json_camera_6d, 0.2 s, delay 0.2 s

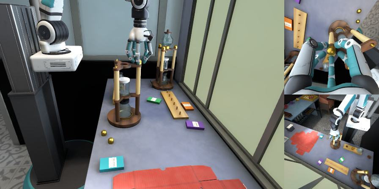R -16 -167 796, -4 90 43, -91 -21 35, 36, tips 0 -26 146, 25 -9 146, 16 21 146, -15 21 146, -25 -8 146. Base. Camera 531, 4 -90 -43
{"arm": {"position": [-0.016, -0.167, 0.796], "rotation": [-0.411, 0.380, -0.829, -0.911, -0.215, 0.353], "gripper": 0.036, "thumb": [0.000, -0.026, 0.146], "index": [0.025, -0.009, 0.146], "middle": [0.016, 0.021, 0.146], "ring": [-0.015, 0.021, 0.146], "little": [-0.025, -0.008, 0.146]}, "base": [0.000, 0.000, 0.000]}

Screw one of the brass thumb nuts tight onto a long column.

{"arm": {"position": [-0.016, -0.166, 0.797], "rotation": [-0.443, 0.372, -0.816, -0.895, -0.229, 0.382], "gripper": 0.029, "thumb": [0.000, -0.023, 0.146], "index": [0.022, -0.008, 0.146], "middle": [0.013, 0.018, 0.146], "ring": [-0.012, 0.017, 0.146], "little": [-0.021, -0.007, 0.146]}, "base": [0.000, 0.000, 0.000]}
